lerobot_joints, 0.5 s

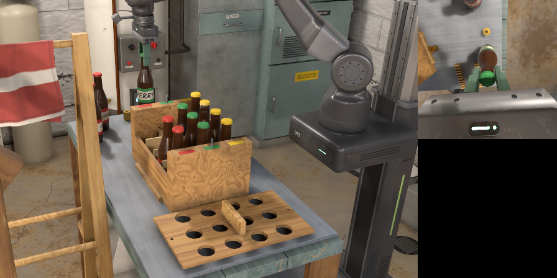R joints 39 54 50 0 76 -39, 531 -463 219, 0 1 -100, 0 -100 -1, 29. Torso joints 528. Base. Camera 1050 1099 741, -39 -81 -44, -90 43 3
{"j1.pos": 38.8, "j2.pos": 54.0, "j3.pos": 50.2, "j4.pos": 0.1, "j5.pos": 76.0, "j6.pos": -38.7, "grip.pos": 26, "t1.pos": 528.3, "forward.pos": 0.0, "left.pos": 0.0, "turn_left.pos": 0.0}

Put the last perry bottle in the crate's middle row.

{"j1.pos": 31.9, "j2.pos": 42.8, "j3.pos": 57.1, "j4.pos": 0.1, "j5.pos": 80.2, "j6.pos": -31.8, "grip.pos": 0, "t1.pos": 528.4, "forward.pos": 0.0, "left.pos": 0.0, "turn_left.pos": 0.0}
